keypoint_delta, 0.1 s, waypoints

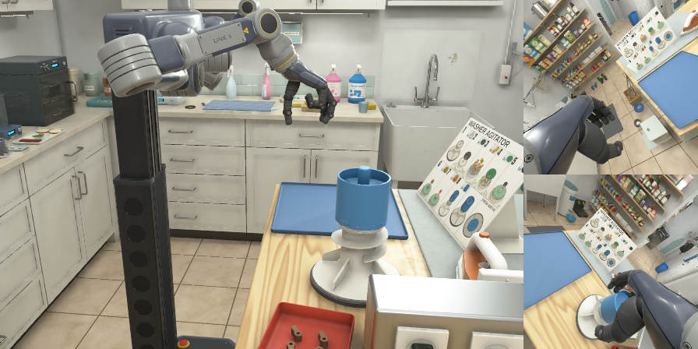R 105 259 1105, 0 100 -1, 97 0 25, 70, tips 15 4 124, 24 89 125, 6 89 125, -10 40 66, -21 39 60. L 68 229 1783, 0 100 0, -99 0 11, 40, tips 15 -19 124, 21 -74 125, 4 -75 125, -12 -75 122, -27 -77 109. Base. Camera 635, 0 34 94, 100 0 0

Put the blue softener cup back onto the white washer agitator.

R490498508501500503493501501t500500500i500500500m500500500l500500500 L502500500503500499494500500t500500500i500501500m500499500r500499500l500500500 B500500500
